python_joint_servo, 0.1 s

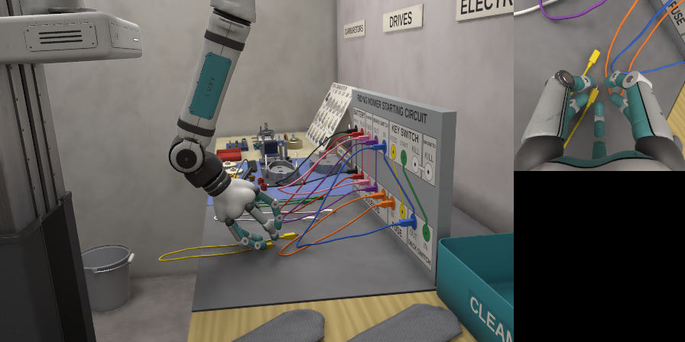R joints 15 82 122 -18 -60 96, 431 -31 37, 60 11 -79, -7 -98 -19, 37, tips 0 -27 147, 25 -9 146, 16 21 147, -16 21 146, -25 -8 147. Torso joints 946. Base. Camera 375 -941 416, 5 97 -25, 100 -6 -6
arm.servo_j([0.263, 1.438, 2.123, -0.306, -1.052, 1.682])
arm.gripper.move(0.037)
arm.move_thumb(0.000, -0.027, 0.147)
arm.move_index(0.025, -0.009, 0.146)
arm.move_middle(0.016, 0.021, 0.147)
arm.move_ring(-0.016, 0.021, 0.146)
arm.move_little(-0.025, -0.008, 0.147)
torso.move(0.946)
base.move(0.000, 0.000, 0.000)

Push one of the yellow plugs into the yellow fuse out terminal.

arm.servo_j([0.262, 1.464, 2.099, -0.305, -1.053, 1.682])
arm.gripper.move(0.038)
arm.move_thumb(0.000, -0.028, 0.146)
arm.move_middle(0.016, 0.022, 0.147)
arm.move_ring(-0.016, 0.023, 0.146)
arm.move_little(-0.026, -0.008, 0.147)
